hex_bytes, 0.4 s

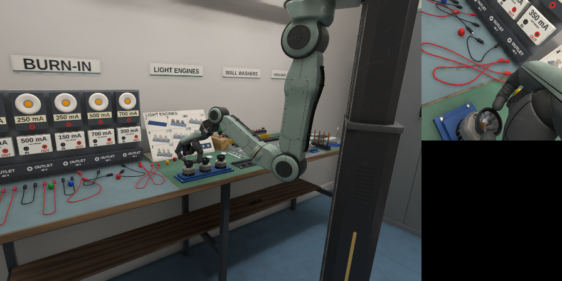R -93 358 1023, -4 100 3, -89 -5 45, 21, tips 22 28 130, 23 83 131, 8 54 76, -13 51 68. Base. Camera 1233, 0 24 97, 100 -2 0

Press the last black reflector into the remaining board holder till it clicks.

800800800800800800F13800800800800800800800800800800800800800800800
